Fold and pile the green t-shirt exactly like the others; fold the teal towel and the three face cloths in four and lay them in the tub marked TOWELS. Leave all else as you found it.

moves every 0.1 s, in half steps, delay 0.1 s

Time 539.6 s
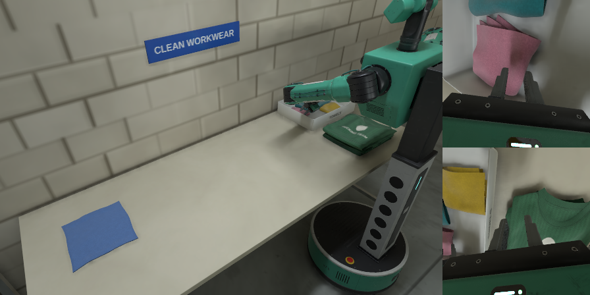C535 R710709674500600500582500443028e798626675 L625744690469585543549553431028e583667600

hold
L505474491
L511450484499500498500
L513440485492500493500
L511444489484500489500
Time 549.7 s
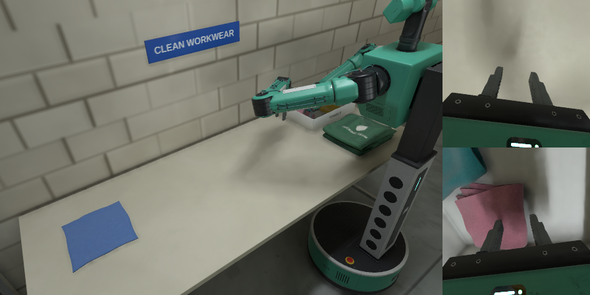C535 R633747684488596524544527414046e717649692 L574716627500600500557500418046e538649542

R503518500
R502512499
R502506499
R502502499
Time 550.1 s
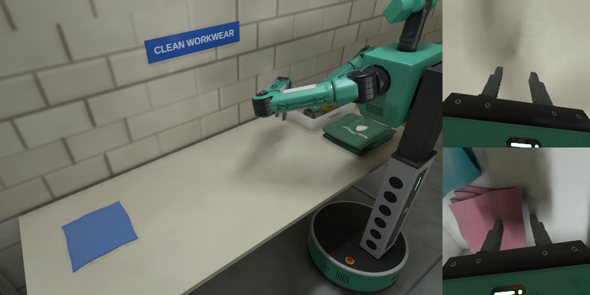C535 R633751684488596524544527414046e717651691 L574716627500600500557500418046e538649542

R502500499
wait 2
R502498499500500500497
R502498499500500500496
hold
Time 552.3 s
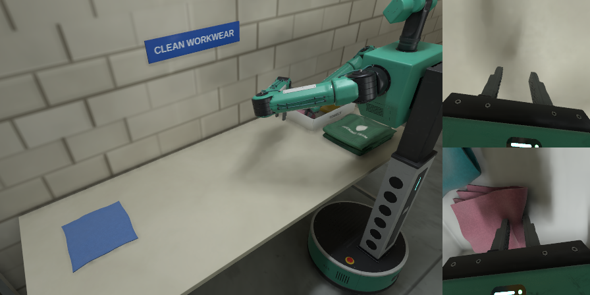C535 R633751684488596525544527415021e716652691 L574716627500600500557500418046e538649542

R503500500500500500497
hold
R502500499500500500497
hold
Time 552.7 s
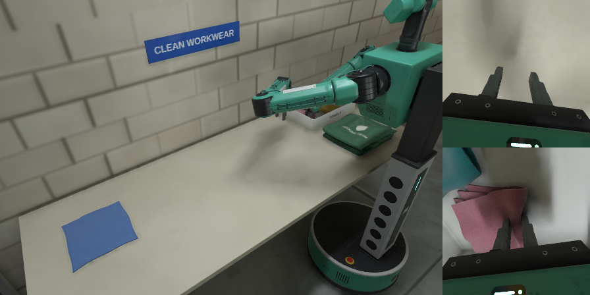C535 R633751684488596525544527415017e716652691 L574716627500600500557500418046e538649542

R503500500500500500497
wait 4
R502502499
hold
hold
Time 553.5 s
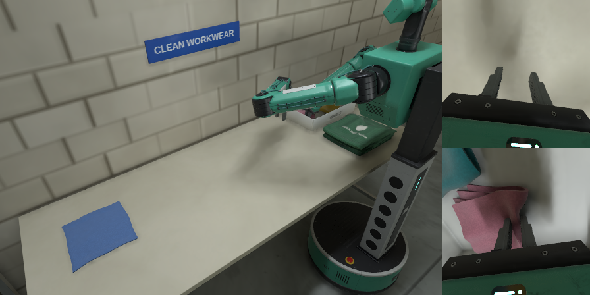C535 R633751684488596525544527415015e716652691 L574716627500600500557500418046e538649542

hold
hold
hold
hold
hold
hold
hold
hold
hold
R503502500
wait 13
R503502500500500500494
hold
R503502500500500500495
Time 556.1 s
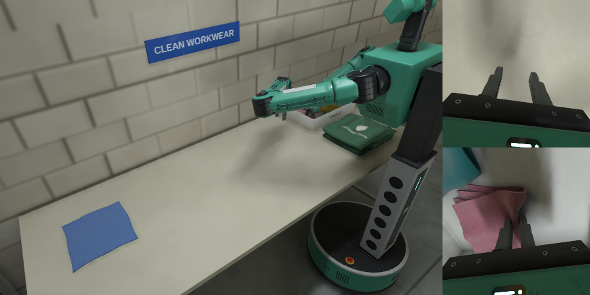C535 R632751684488596525544527415012e716652691 L574716627500600500557500418046e538649542

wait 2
R503488500496500498500
R501474502493498498496
R500462503490498497500
R498454501489496496492
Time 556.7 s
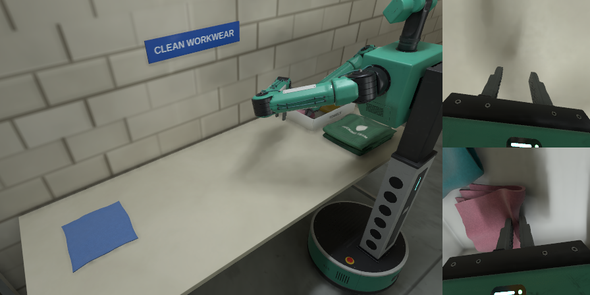C535 R632749684488597522545525414011e717650691 L574716627500600500557500418046e538649542

R498446501489496496500
R497442502488496494497e498464507
R498438504488496494500
R498434504488496494500
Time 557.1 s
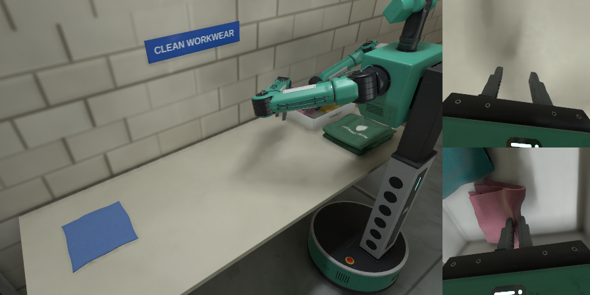C535 R632738685491599514547516413009e718643693 L574716627500600500557500418046e538649542

R500432503488494491500
R500432503488494491500
R500434497488494491500
R507442492487496490500
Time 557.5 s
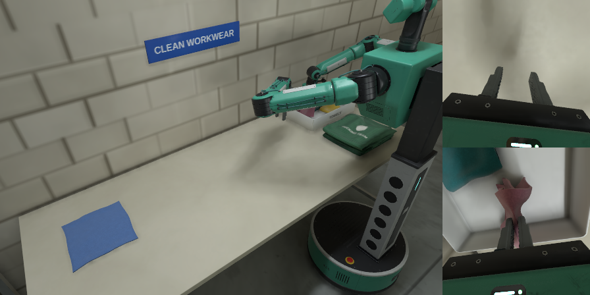C535 R631724686496600505551506414009e719636694 L574716627500600500557500418046e538649542

R514454482483496488500
R520466474483496488500
R522480470483496488500
R524488472484498489500
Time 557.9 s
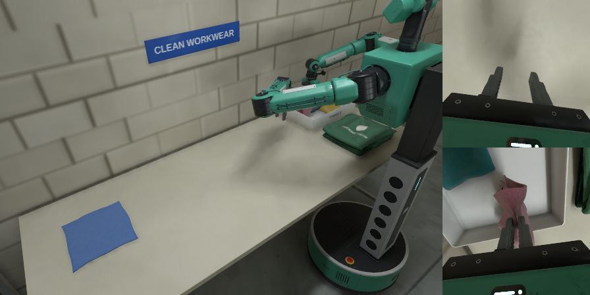C535 R633714683504600494553492416009e719632695 L574716627500600500557500418046e538649542

R522492473487498490500
R519492475488498491500
R511494484
hold
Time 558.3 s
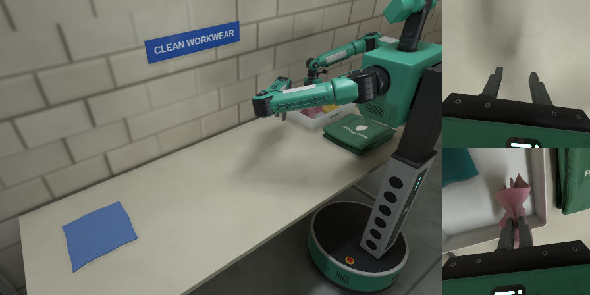C535 R638712677512598484554480418008e720632695 L574716627500600500557500418046e538649542

hold
hold
hold
hold
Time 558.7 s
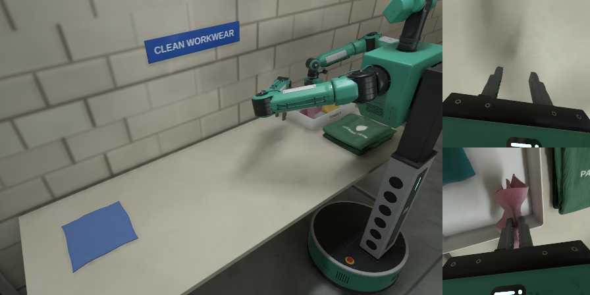C535 R638712677512598483554479418008e720632695 L574716627500600500557500418046e538649542

R504500499
hold
hold
hold
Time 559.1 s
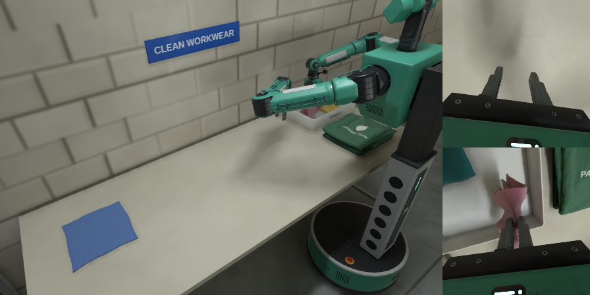C535 R638712677512598483554479418008e720633695 L574716627500600500557500418046e538649542

hold
hold
hold
hold
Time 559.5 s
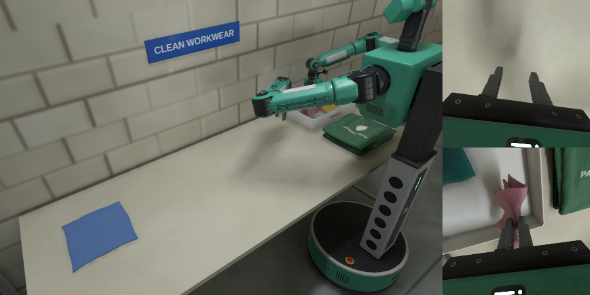C535 R638712677512598483554479418008e720633695 L574716627500600500557500418046e538649542

hold
hold
hold
hold
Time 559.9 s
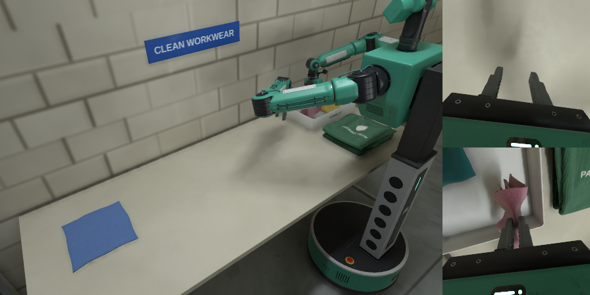C535 R638712677512598483554479418008e720633695 L574716627500600500557500418046e538649542

hold
hold
hold
hold
R503498498495500496500
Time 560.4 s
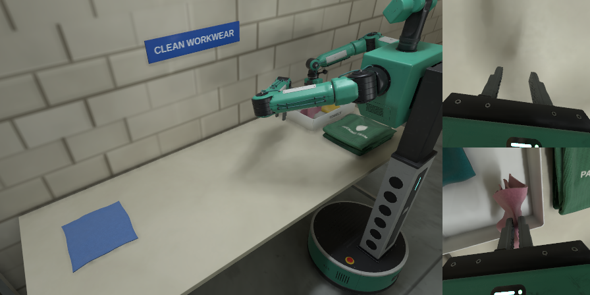C535 R638712677512598483554479418008e720633695 L574716627500600500557500418046e538649542

R503500498491500495500
R503500498489498493500
R505500496489498493500
R505498496487498493500e485504497
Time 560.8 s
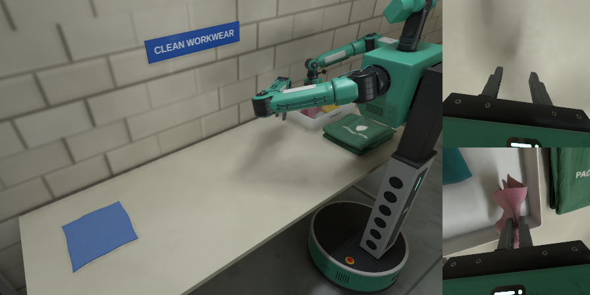C535 R638712677515596478553473420008e719634695 L574716627500600500557500418046e538649542

R505500496485498491500
R506500498485498491500
R506500495485498491500
R506500495484498489500
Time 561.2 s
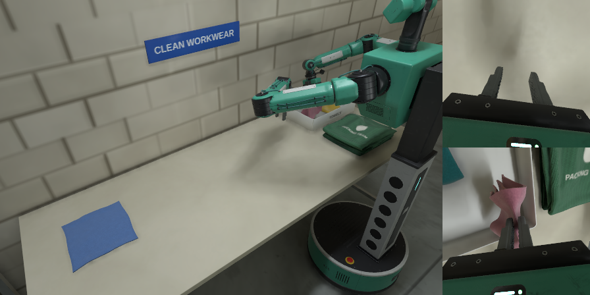C535 R639713676522593469552462423008e716635694 L574716627500600500557500418046e538649542

R506502495484498489500
R505502496483498488500
R505504496483498488500
R506508495483500488500
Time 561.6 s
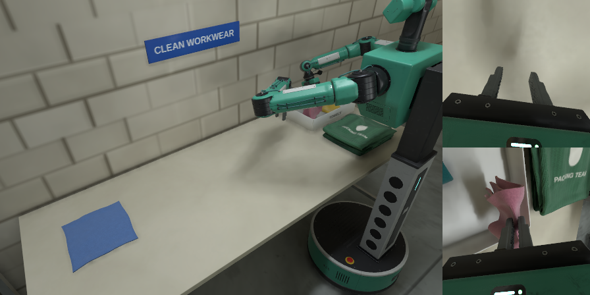C535 R640713676529586459549450429008e712638693 L574716627500600500557500418046e538649542

R506512495483500488500
R505518496483498488500
R502526499484498489500
R496534508
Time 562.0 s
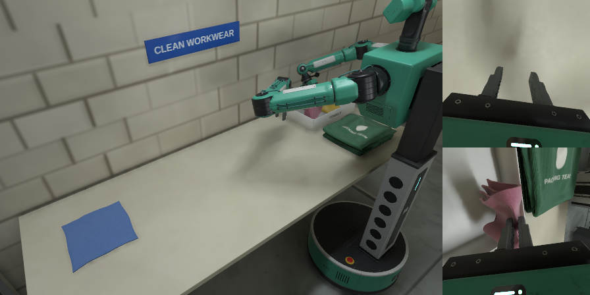C535 R640716675537578449545437437008e707643691 L574716627500600500557500418046e538649542

R489542516
R484542522504500502500
R482542526506500505500
R482540526506500505500
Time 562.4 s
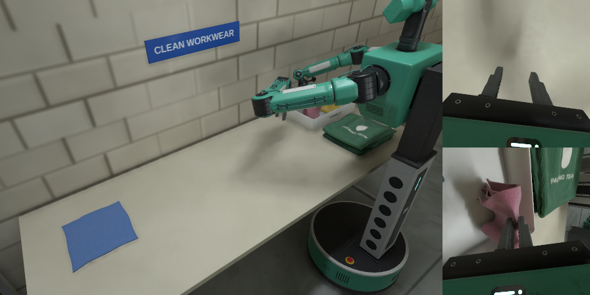C535 R637725679538575446543434439008e701649687 L574716627500600500557500418046e538649542

R483540523506500505500
R484540522506500505500
R484538522506500505500
R488538520508500504500
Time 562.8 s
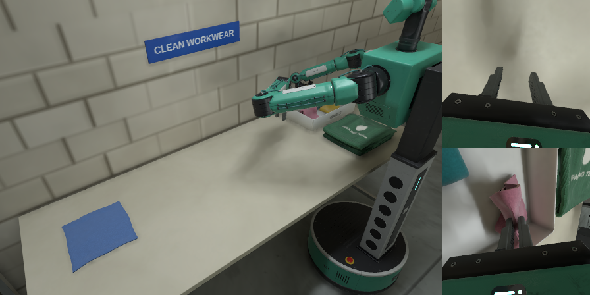C535 R633734685535579450546439435008e693655682 L574716627500600500557500418046e538649542

R491536517508500504500
R491534515506500505500
R494534512506500505500
R495534509506500505500
